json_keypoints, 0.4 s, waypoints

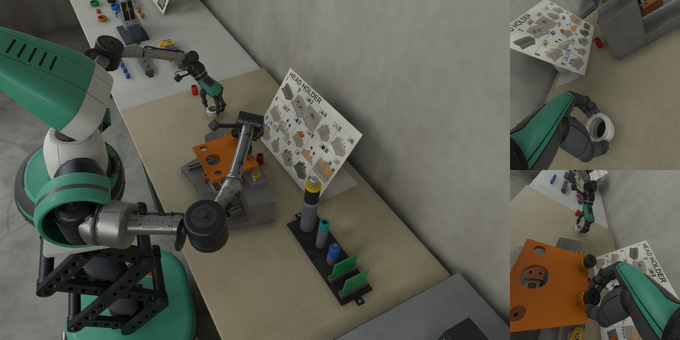R 513 49 225, 1 -1 -100, 27 96 -1, 25, tips 14 27 124, 24 67 125, 6 68 125, -10 40 62, -21 40 56. L 484 501 36, 0 0 -100, -65 76 0, 50, tips 16 -15 124, 24 -79 126, 6 -80 125, -10 -43 56, -22 -42 51. Base. Camera 276 -882 1168, 18 65 -74, 96 -28 -1
{"right": {"points": [512.3, 49.7, 344.5, 507.3, 26.8, 224.7, 519.5, 70.4, 224.4], "thumb": [14.1, 27.2, 123.9], "index": [24.2, 67.3, 125.4], "middle": [6.2, 67.7, 125.2], "ring": [-9.8, 40.3, 61.8], "little": [-21.0, 39.8, 55.8]}, "left": {"points": [483.8, 501.0, 156.3, 461.7, 527.5, 36.2, 506.8, 474.4, 36.4], "thumb": [16.3, -15.0, 124.3], "index": [24.4, -79.3, 125.5], "middle": [5.9, -80.1, 125.0], "ring": [-9.8, -43.5, 55.6], "little": [-22.1, -41.7, 50.9]}, "base": [0.0, 0.0, 0.000]}

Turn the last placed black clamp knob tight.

{"right": {"points": [511.9, 49.9, 344.3, 498.3, 41.9, 224.3, 525.8, 56.3, 224.3], "thumb": [17.1, 38.2, 122.0], "index": [23.0, 59.7, 123.6], "middle": [6.2, 61.0, 123.5], "ring": [-9.7, 41.2, 57.1], "little": [-21.2, 40.8, 53.1]}, "left": {"points": [483.8, 500.9, 156.1, 466.6, 521.9, 36.1, 502.0, 480.1, 36.2], "thumb": [19.4, -50.0, 114.3], "index": [22.2, -60.2, 122.3], "middle": [6.3, -62.2, 120.0], "ring": [-9.9, -43.7, 55.4], "little": [-21.7, -41.7, 50.9]}, "base": [0.1, -0.1, -0.001]}
